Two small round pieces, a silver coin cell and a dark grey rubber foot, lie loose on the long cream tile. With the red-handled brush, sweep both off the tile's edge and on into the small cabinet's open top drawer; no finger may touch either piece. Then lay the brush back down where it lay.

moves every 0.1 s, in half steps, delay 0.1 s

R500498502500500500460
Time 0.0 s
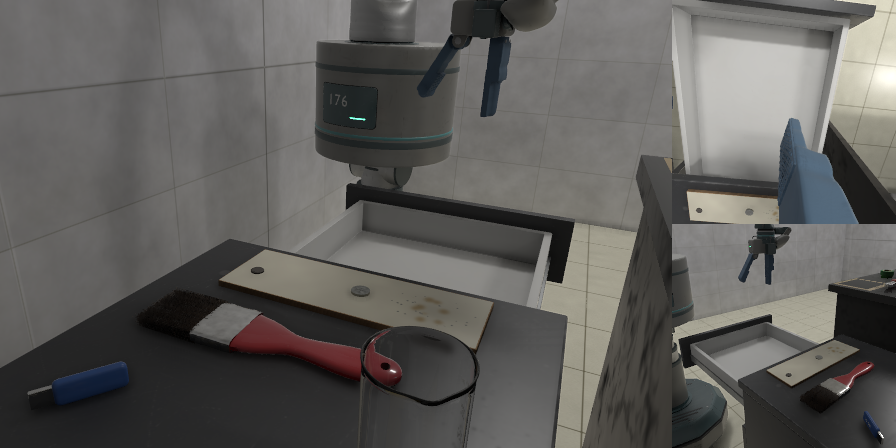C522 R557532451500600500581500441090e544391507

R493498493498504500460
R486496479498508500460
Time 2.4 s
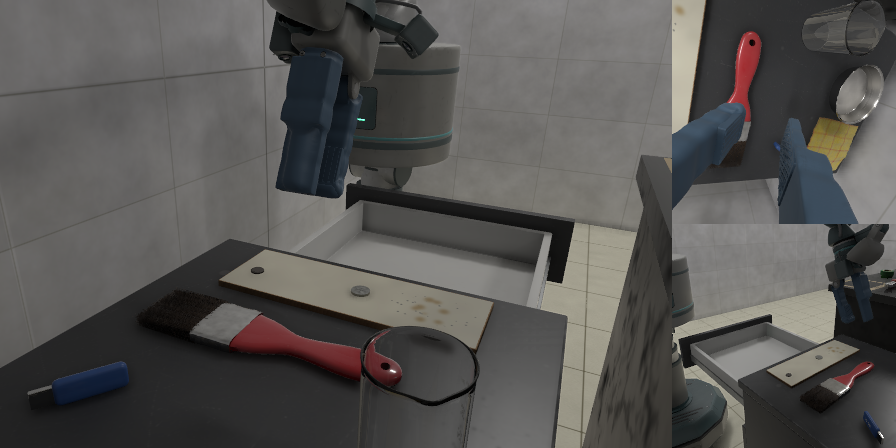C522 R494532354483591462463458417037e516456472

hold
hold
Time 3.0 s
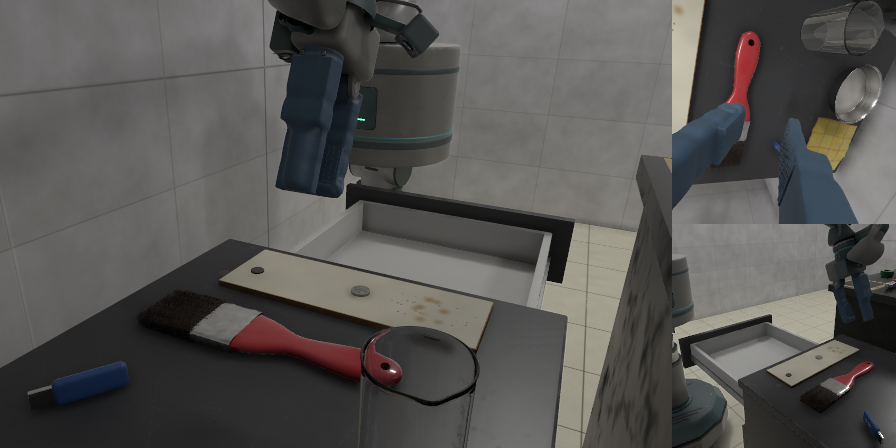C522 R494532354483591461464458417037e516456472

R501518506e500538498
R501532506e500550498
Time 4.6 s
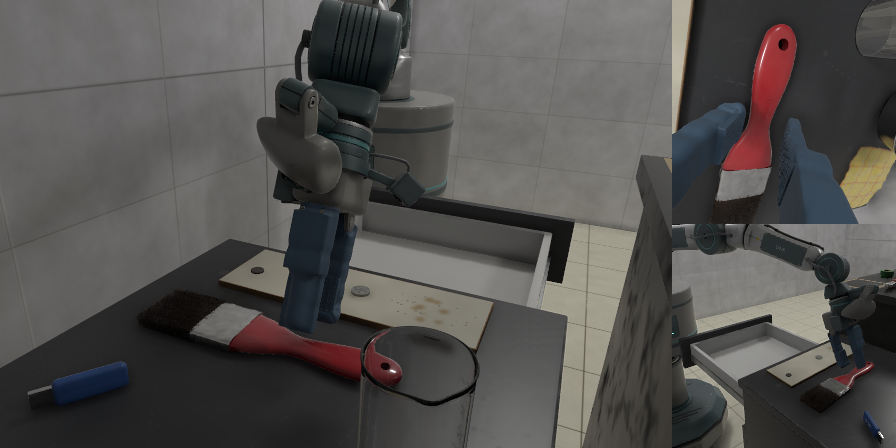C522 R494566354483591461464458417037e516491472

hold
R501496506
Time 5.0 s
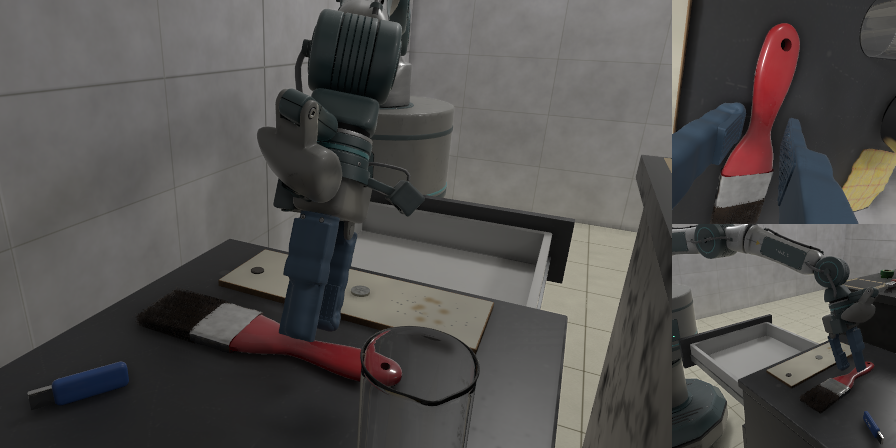C522 R494567354483591461464458417037e516491472

R498498504500500500492
R499500506
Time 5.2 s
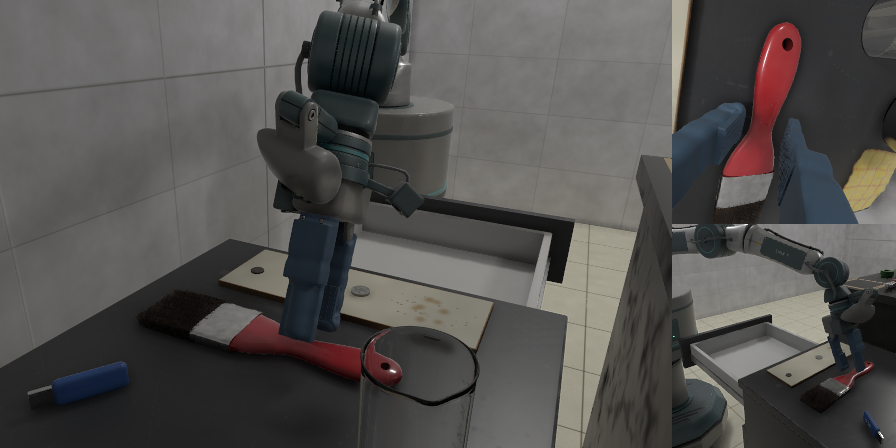C522 R494567354483591461464458417037e516491472

R497504506
R497506506502500500500
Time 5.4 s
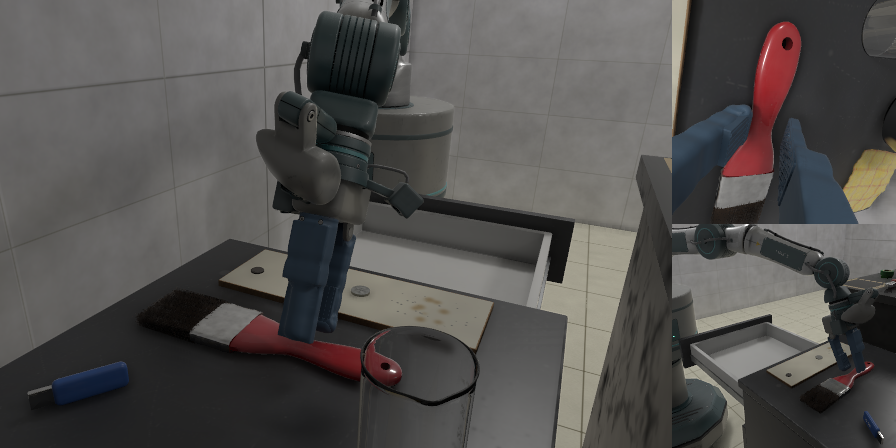C522 R494567354483591461464458417029e516491472

R495508507
R497508506
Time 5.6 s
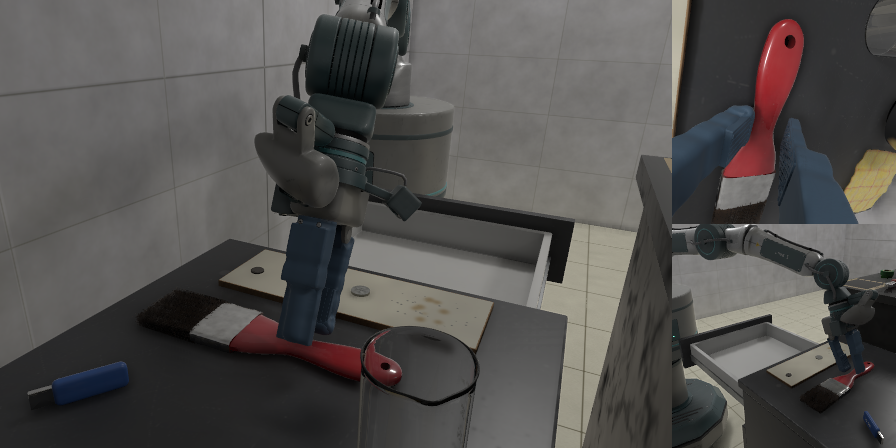C522 R493568354483591462464458417029e516493472

R499506506500500498500
R501508506
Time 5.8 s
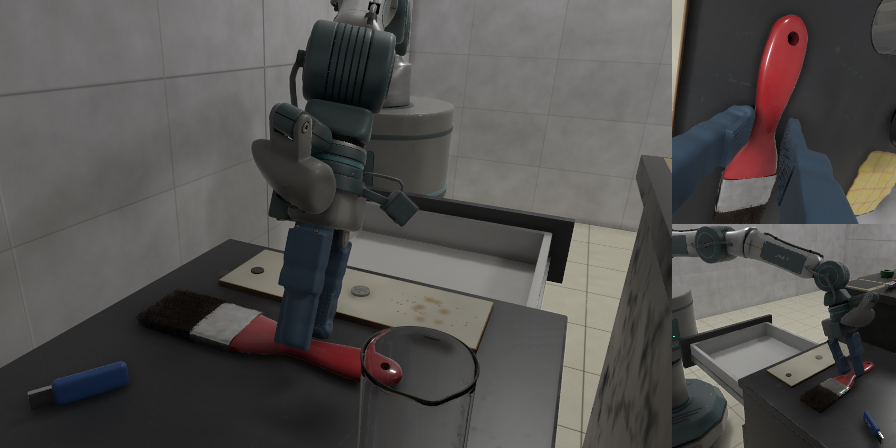C522 R493569354483591462464459417029e515494472

R501508506
R500504504
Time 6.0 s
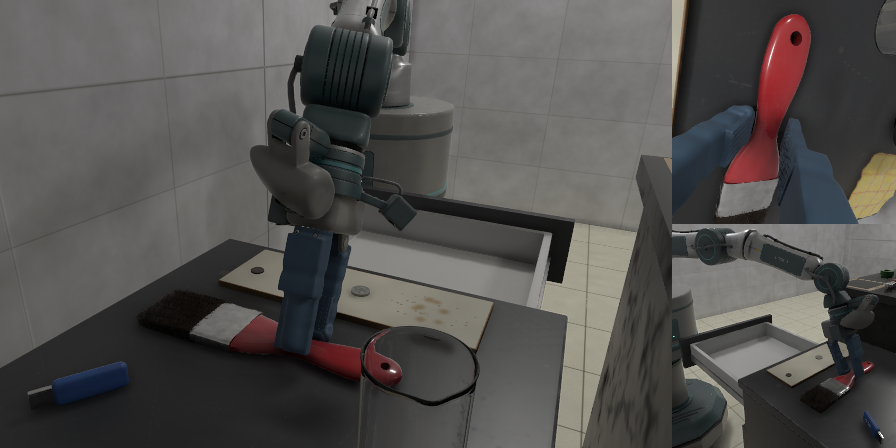C522 R493571354484591463463459416029e515496472

R501496506
hold
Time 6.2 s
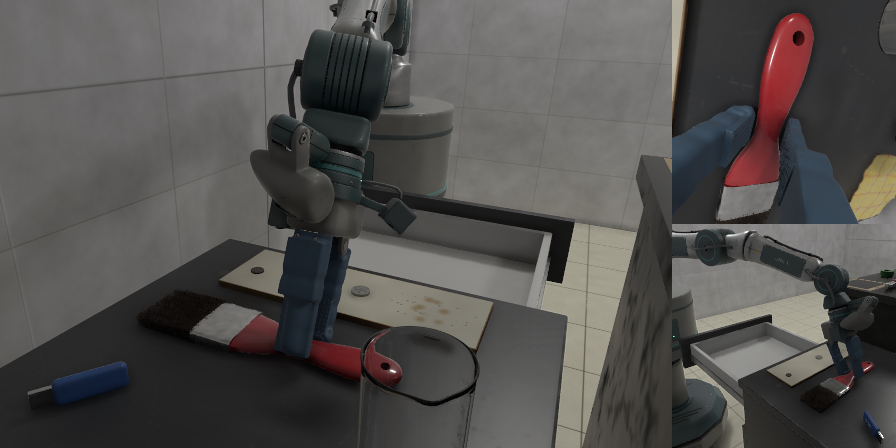C522 R493571354484591463463459416029e515496472

hold
R500496504
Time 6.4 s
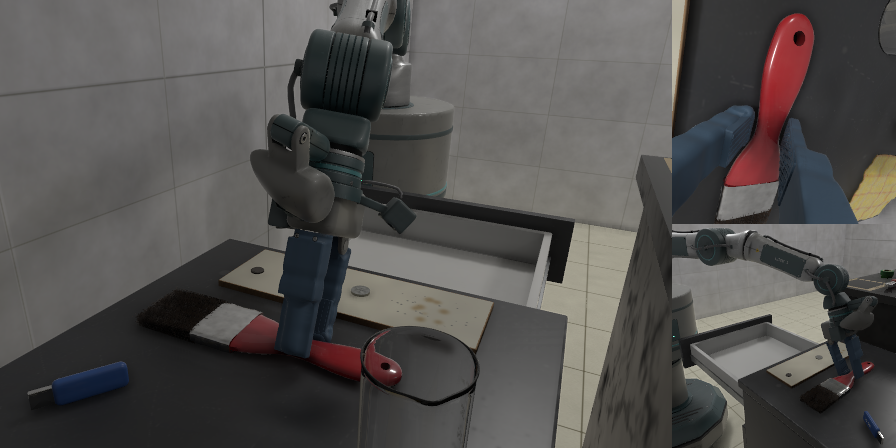C522 R493571354484591463463459416029e515496472

hold
hold
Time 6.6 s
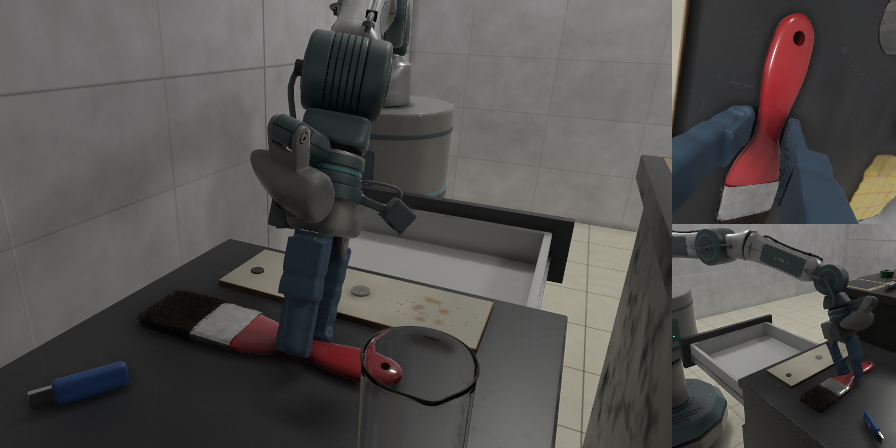C522 R493571354484591463463459416029e515496472

R500496504500500500497
R503498508502500500500
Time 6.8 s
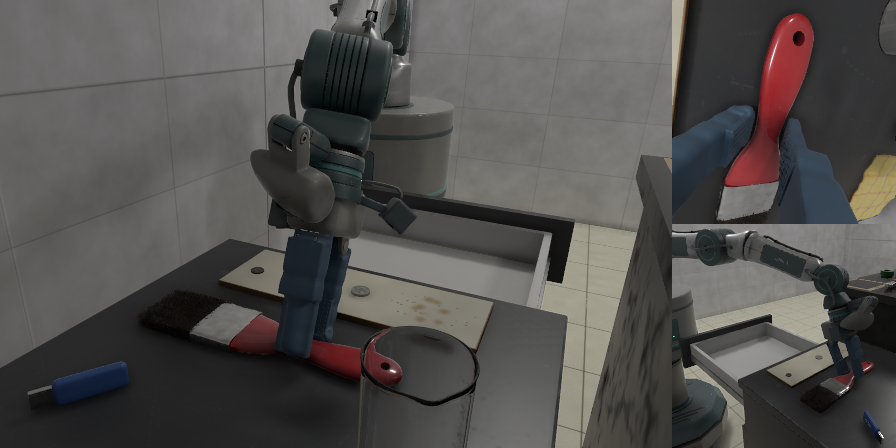C522 R493571354484591463463459416029e515496472

R503502514504500498500
R504502518506500497500
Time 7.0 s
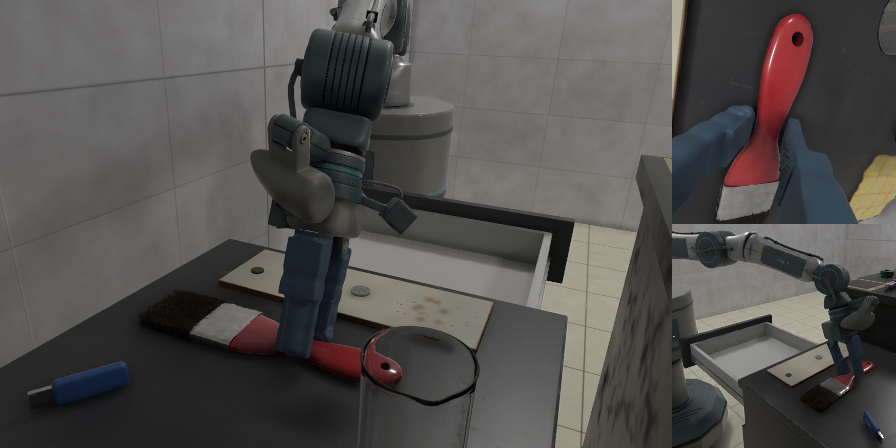C522 R493571354484592463463460416029e515498472

R503504526510500497497
R503506534514500495500
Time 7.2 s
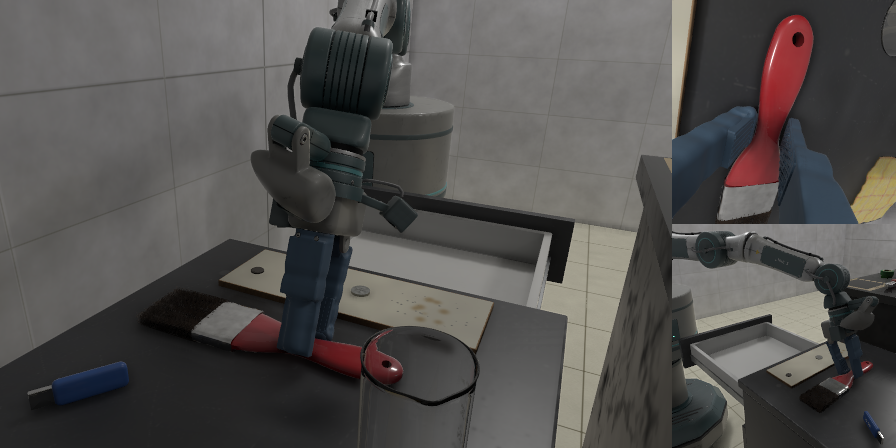C522 R493571355485592465463462415027e515498472

R504508538515502492500
R504510538513502493496
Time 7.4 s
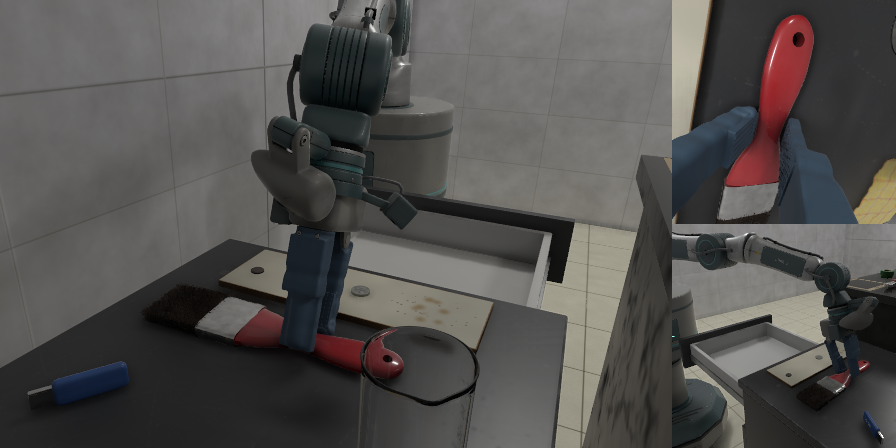C522 R494571358486594469463466414026e515499472

R503512534512500495490
R503512526
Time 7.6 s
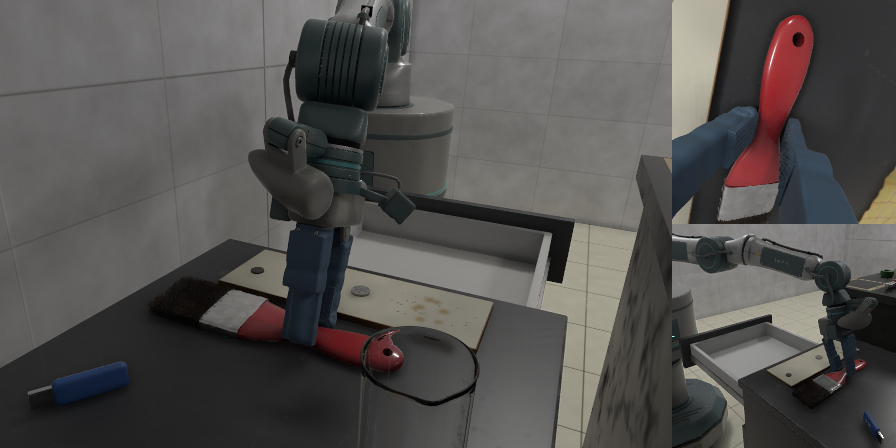C522 R494571360488595473461470413026e514500472

R502512516504500496510
hold
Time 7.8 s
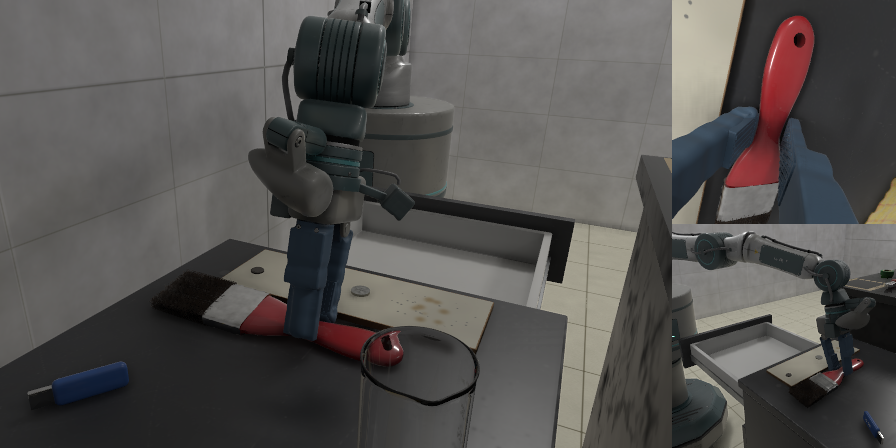C522 R494571362488596475462472412025e514498472

hold
R501512510502500498490
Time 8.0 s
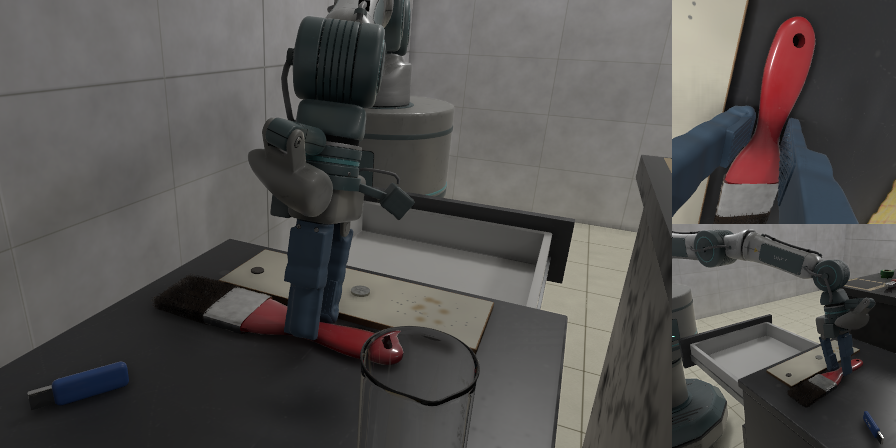C522 R494571362489596475461473412036e514497472

hold
hold
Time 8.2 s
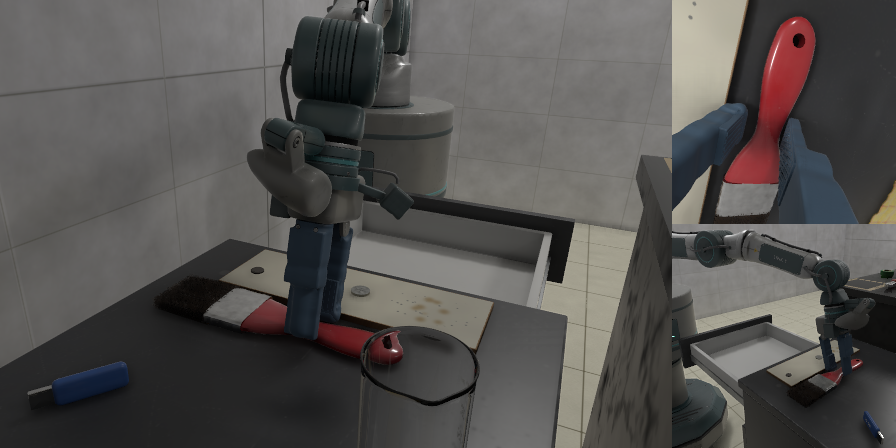C522 R494571362489596475461473412036e514497472

hold
hold
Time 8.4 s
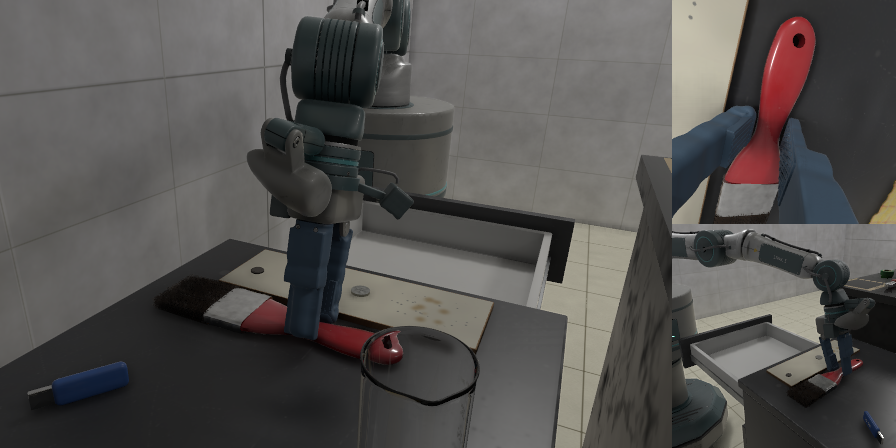C522 R494571362489596475461473412026e514497472

R500496504500500500500
hold
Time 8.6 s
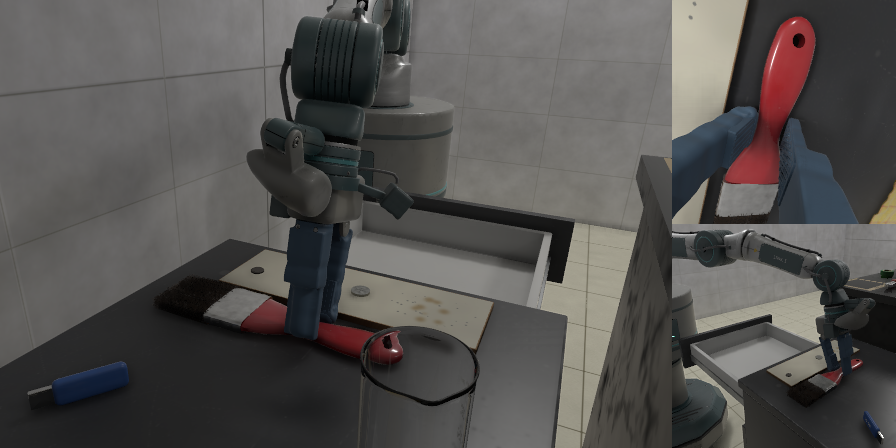C522 R494571362489596475461473412026e514497472

hold
hold
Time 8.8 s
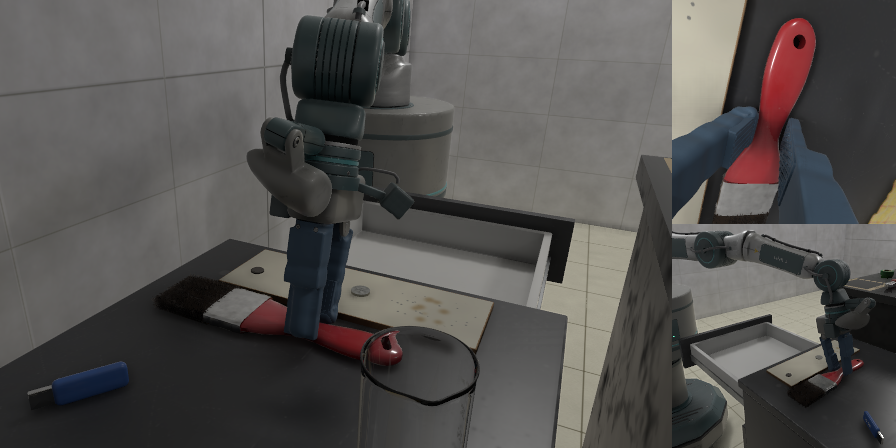C522 R494571362489596475461473412026e514498472

hold
R499496506500500500509
R499496506498500500500
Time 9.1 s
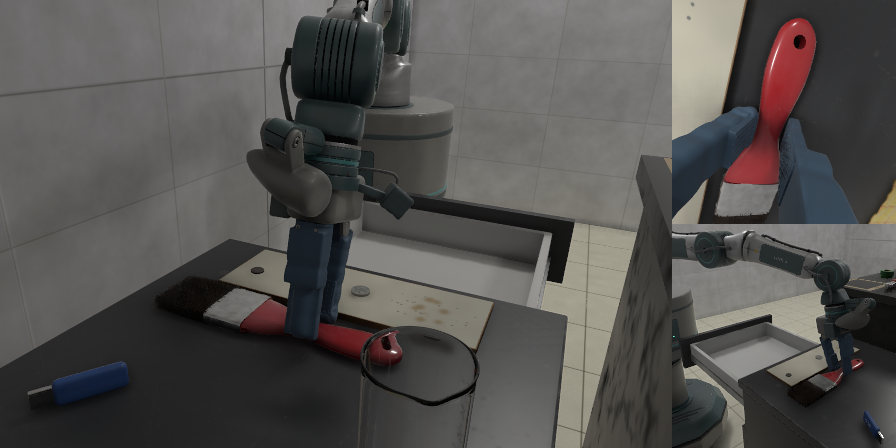C522 R494571362489596475461473412026e514498472

R498494504
R498496502
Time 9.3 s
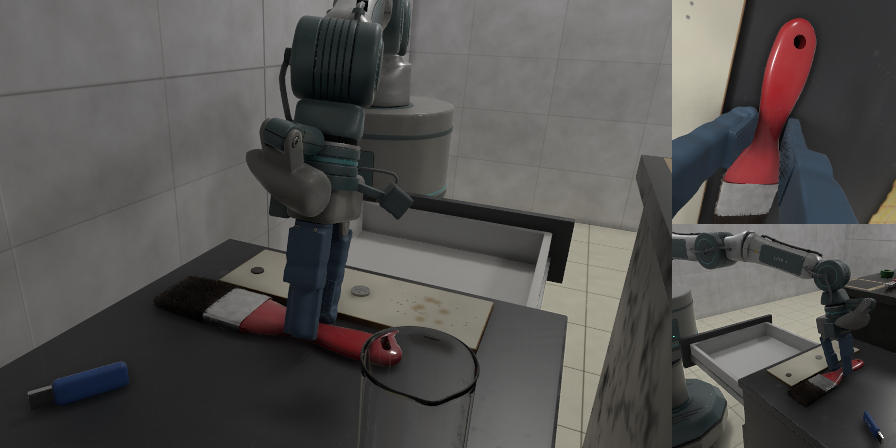C522 R494571362489596475461473412026e514497472

R498500500498500502500
R500504502
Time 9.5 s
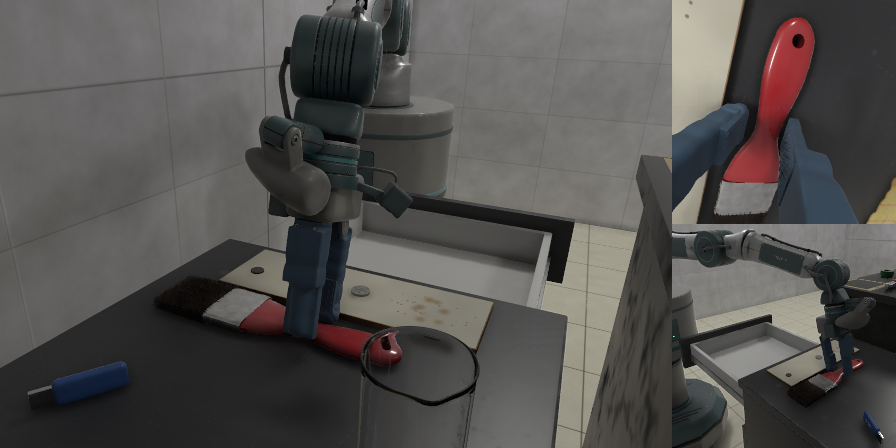C522 R494571361489596475461472412035e514499472

R501502506498500500500
R501506506
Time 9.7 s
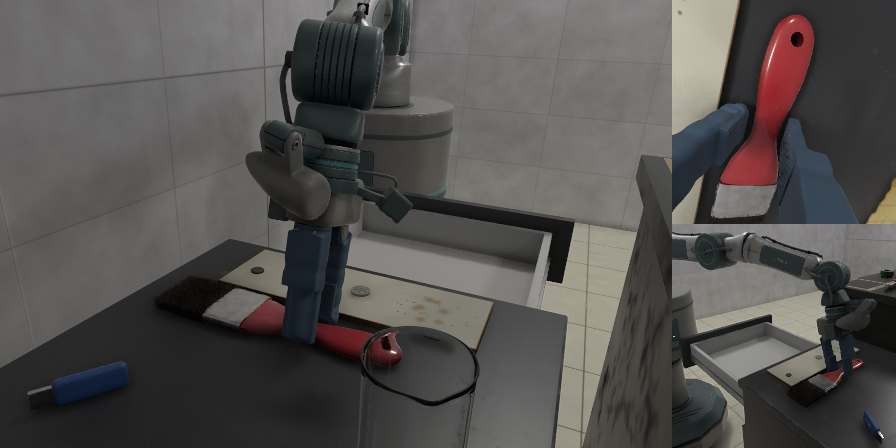C522 R494572361488596474461472412035e514499472

R501496506
hold
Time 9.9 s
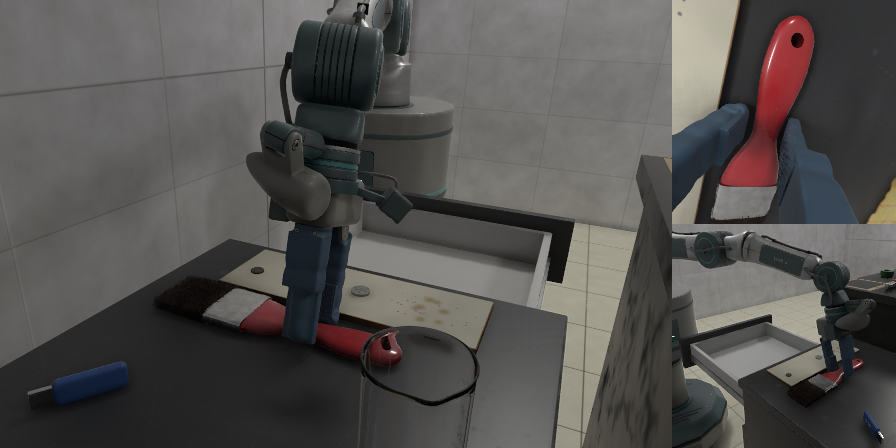C522 R494572361489596474461471412035e514499472

hold
hold
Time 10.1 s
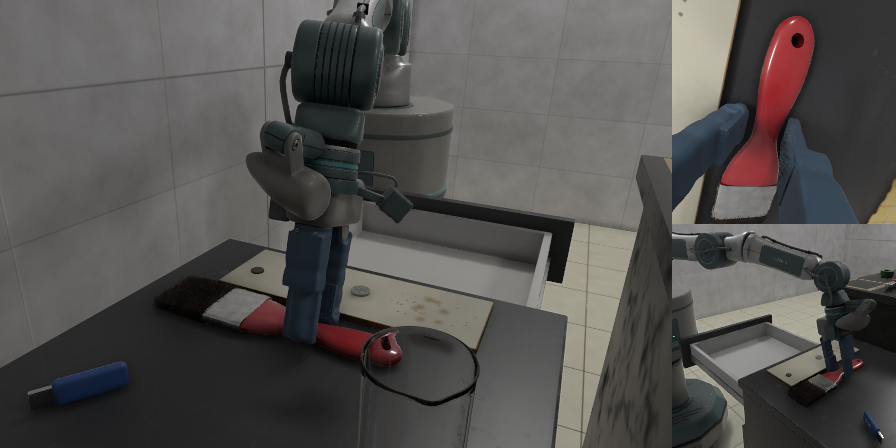C522 R494572361489596474461472412035e514498472

hold
hold
R501500508500500500495
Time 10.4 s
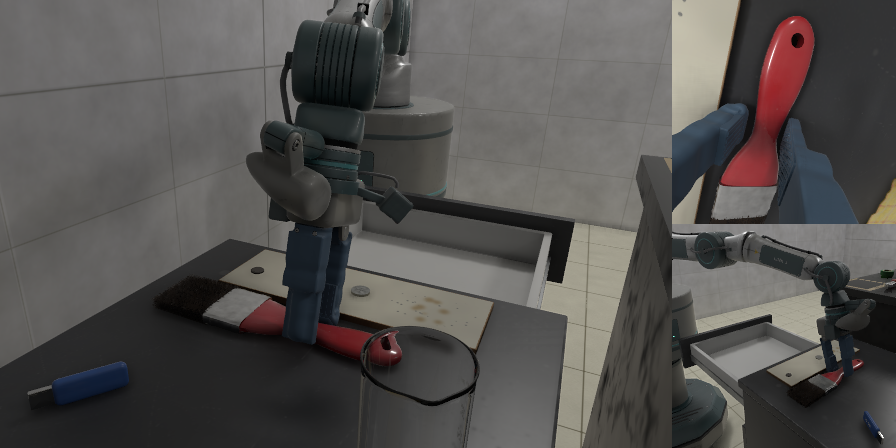C522 R494572361489596474461472412035e514498472

R501502508
hold
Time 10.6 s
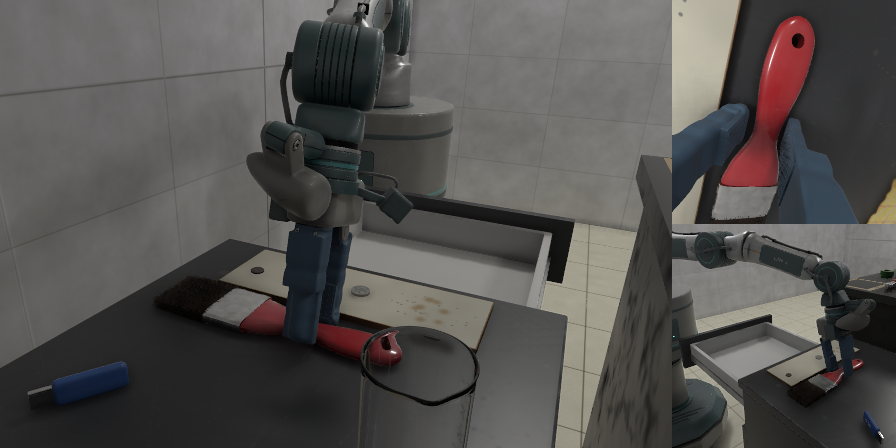C522 R494572361489596474461472412034e514498472

hold
hold
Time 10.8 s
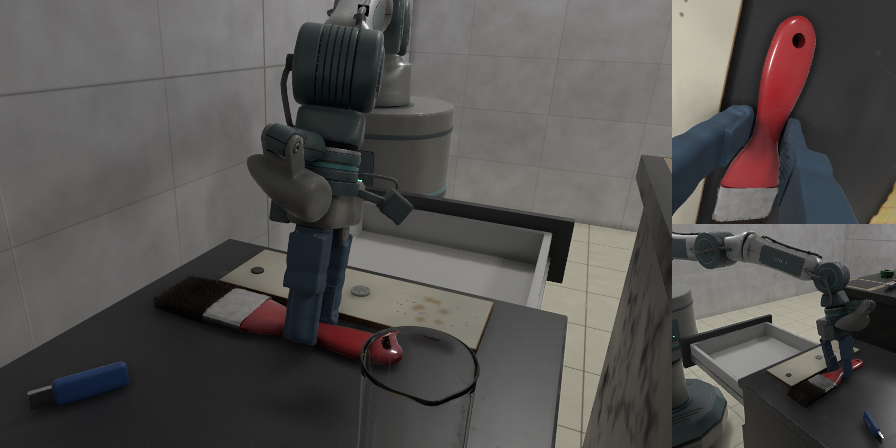C522 R494572362489596474461472412030e514498472

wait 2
R499498506500500500482
hold
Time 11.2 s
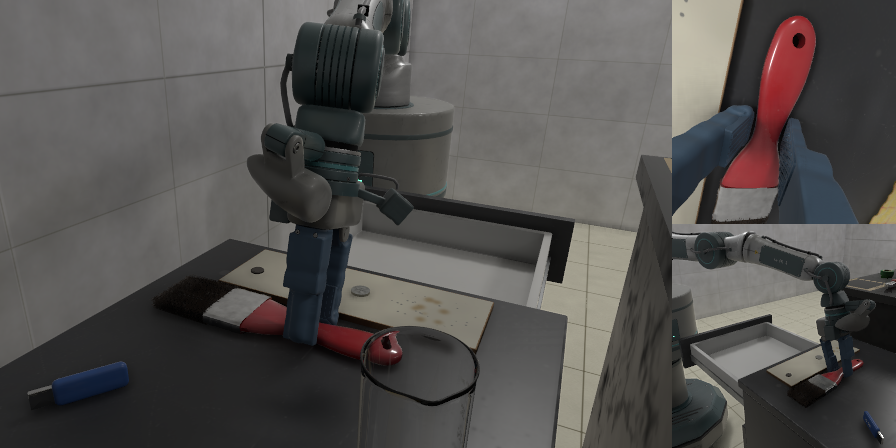C522 R494572362489596475461472412030e514498472

hold
hold
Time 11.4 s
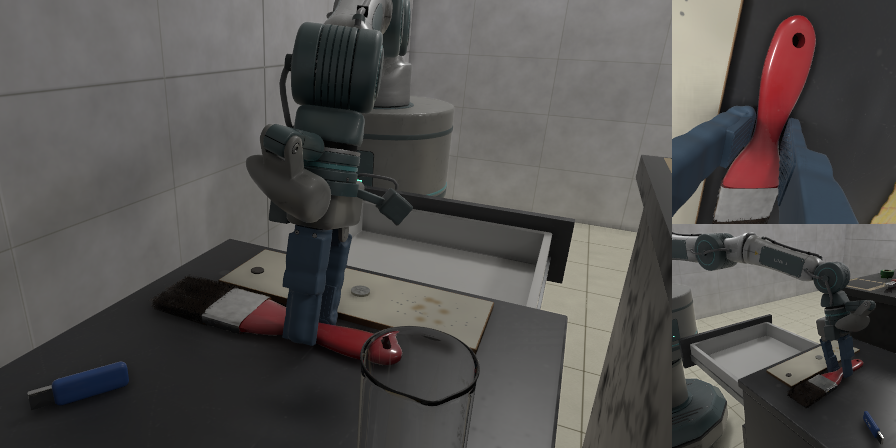C522 R494573362489596475461472412028e514499472

R501498506
hold
hold
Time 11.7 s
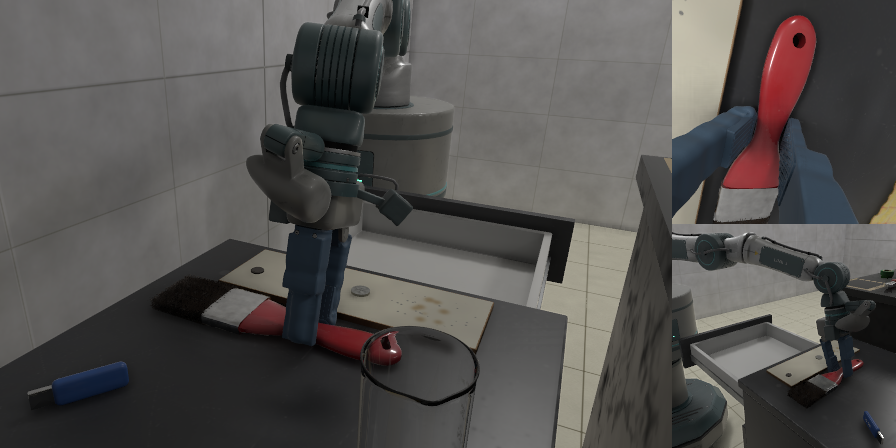C522 R494573362488596475461472412027e514499472

R501490506
R501480508
R503464512
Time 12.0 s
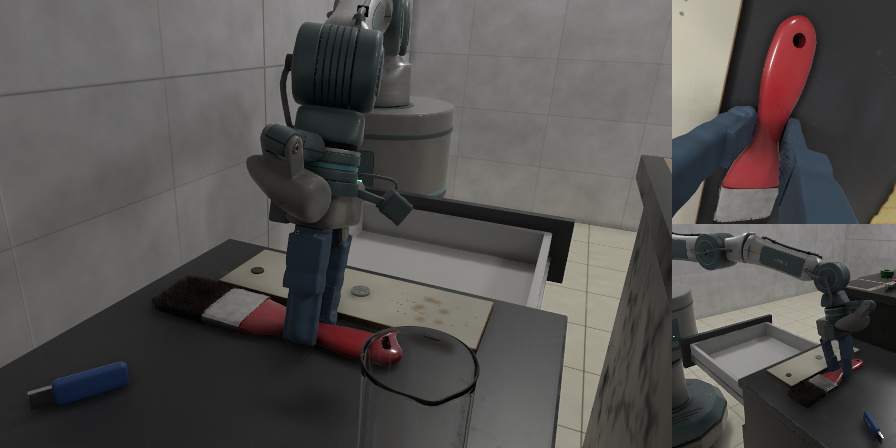C522 R494572362489596475461472412027e514497472

R504454516
R503464514
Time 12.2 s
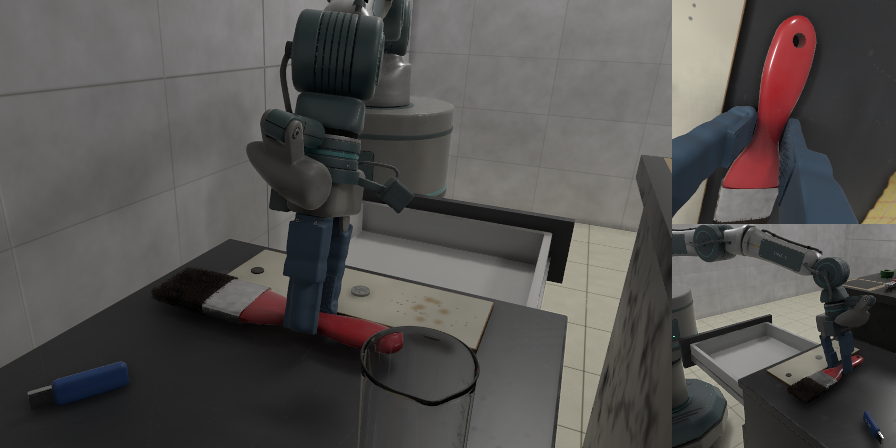C522 R495567363489596474461472412027e514489472

hold
hold
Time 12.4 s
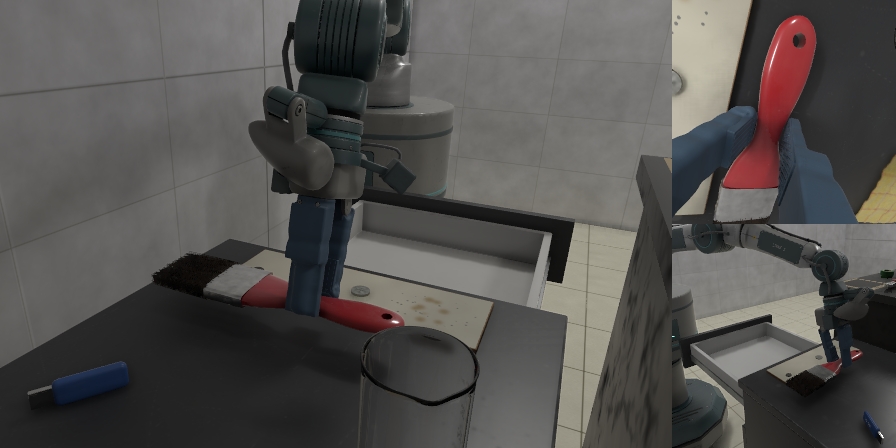C522 R495566363489596475461472412027e514487473

hold
hold
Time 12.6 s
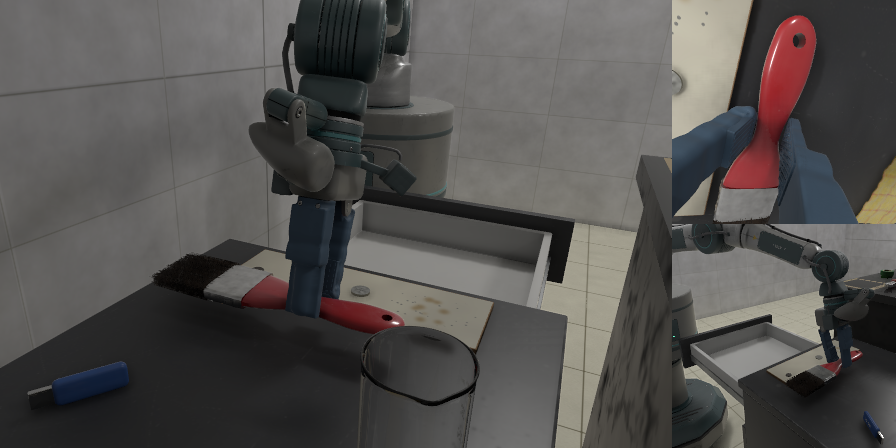C522 R495566363489596475461472412027e514487473

hold
R501494506
R501492508
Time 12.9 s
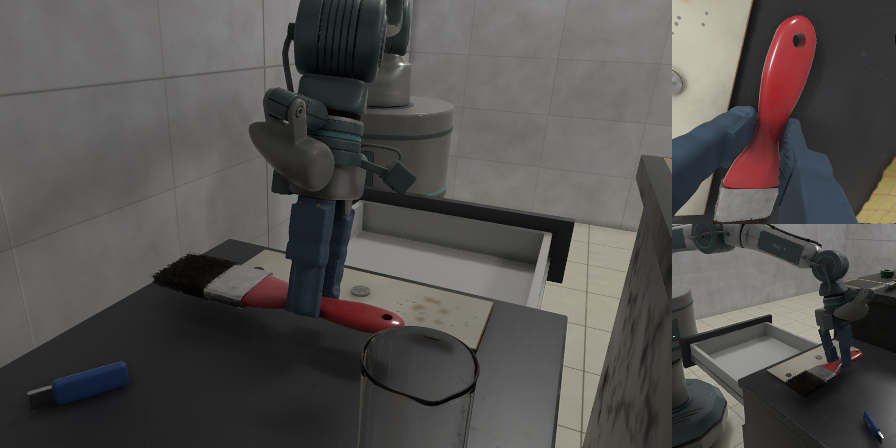C522 R495566363489596475461472412027e514487473

R499490508
hold
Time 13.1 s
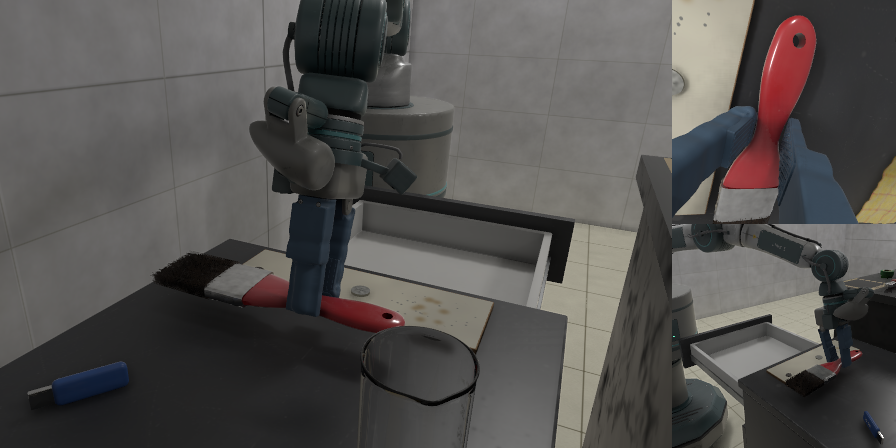C522 R495565363489596474461472412027e514485473

hold
R501496506
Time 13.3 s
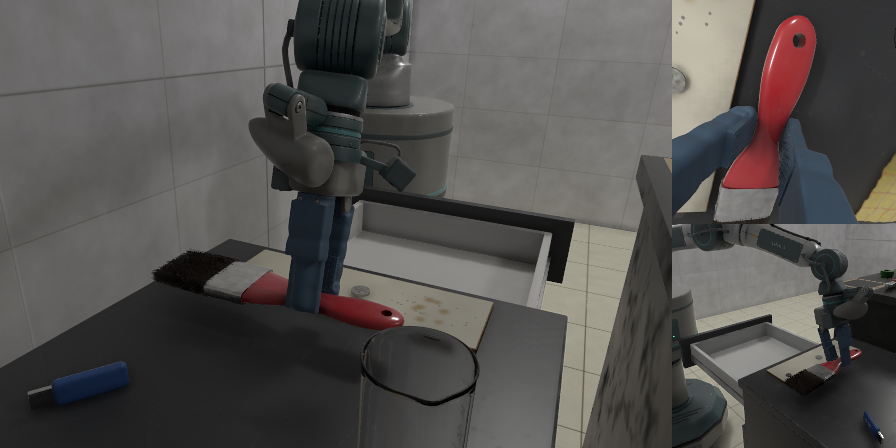C522 R495565364489596474461472412027e514485473

R503494506
R510486499494504497500
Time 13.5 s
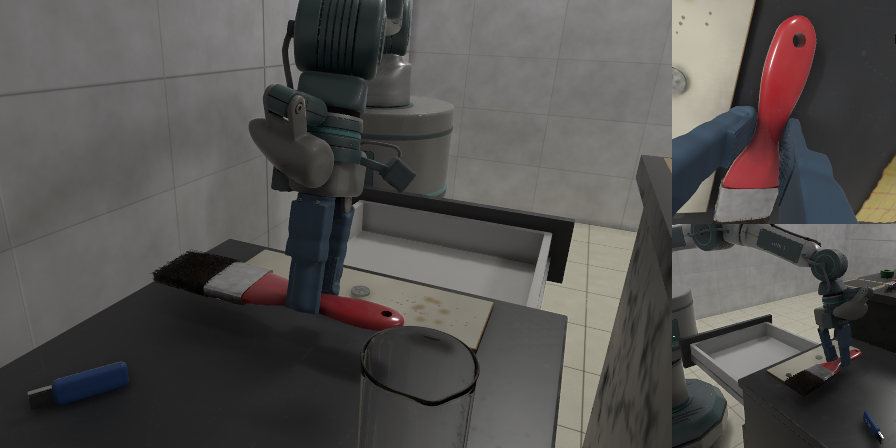C522 R495565364489596474461472412027e514485473

R521474492487508493500
R528452483476514486500
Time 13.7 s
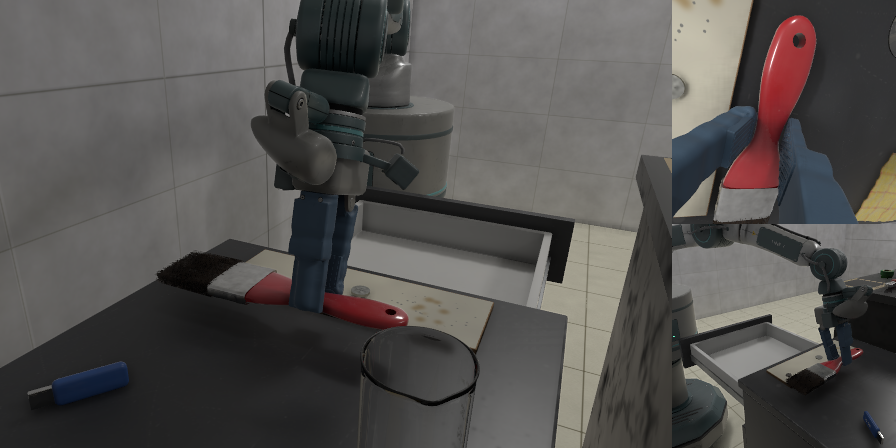C522 R497563362491595470458469415027e515480474

R532434475468522479500
R521422474461530474500
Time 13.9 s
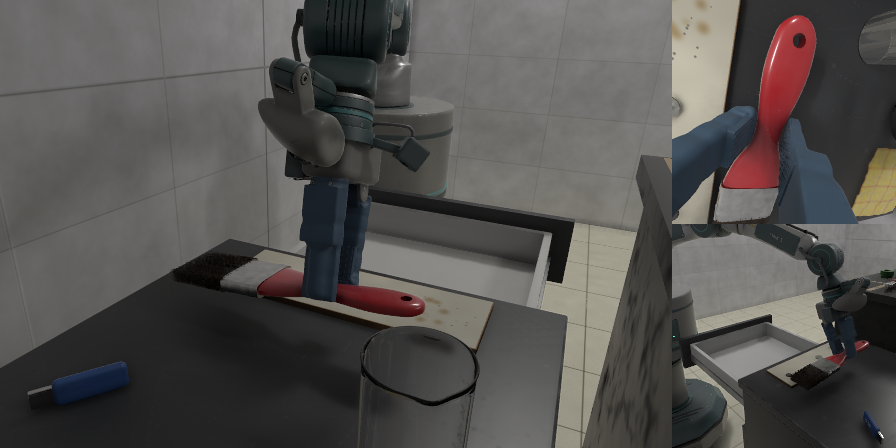C522 R500559360494593463452464420027e515476475

R511420475457536474500
R498422482457538474500
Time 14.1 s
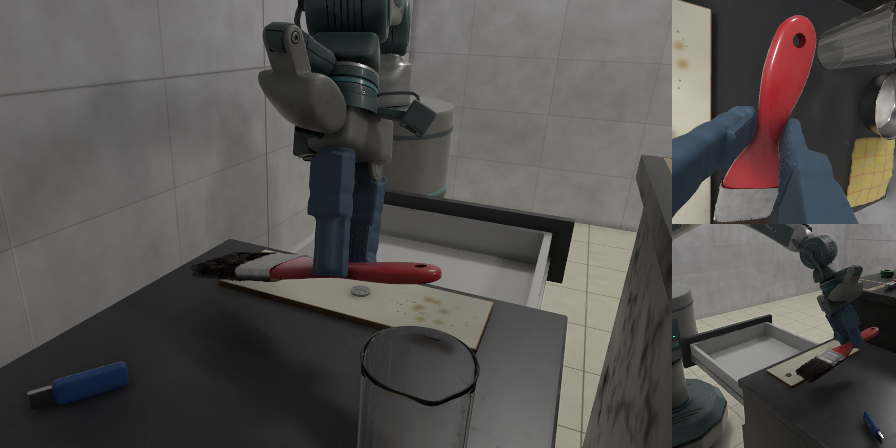C522 R502551357497586450439458432027e515466478

R491424489457538474500
R484428498459538474500
